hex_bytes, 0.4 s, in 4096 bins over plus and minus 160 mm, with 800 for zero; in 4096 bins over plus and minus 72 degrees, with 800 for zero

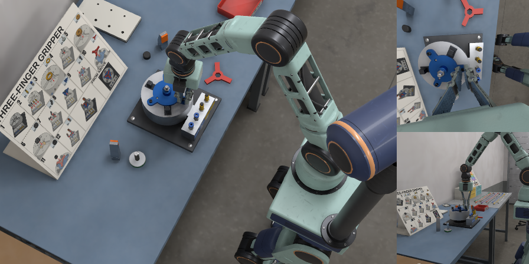R -26 1719 844, 0 100 0, 97 0 -25, 9. Base. Camera 1849, 1 92 39, 100 -1 0

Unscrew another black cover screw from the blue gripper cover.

7FC7F87FE7FD8012C5FFF800800800
